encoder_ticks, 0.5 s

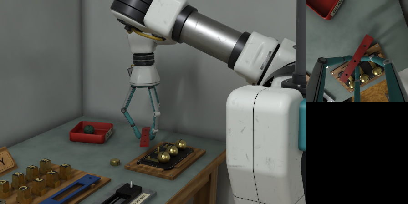R joints 118 -16 115 95 63 73 -103, 586 -413 57, -8 -1 -100, -82 -57 7, 27, tips 0 -22 199, 15 10 199, -16 10 198. Torso joints 292. Base. Camera -209 690 534, 56 -79 -27, -81 -58 3
3391,1860,3352,3125,2769,2874,874,27,0,-22,199,15,10,199,-16,10,198,292,0,0,2048

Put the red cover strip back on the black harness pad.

3477,1829,3427,3323,2823,2757,1053,12,0,-15,197,13,3,197,-15,5,197,290,0,0,2048
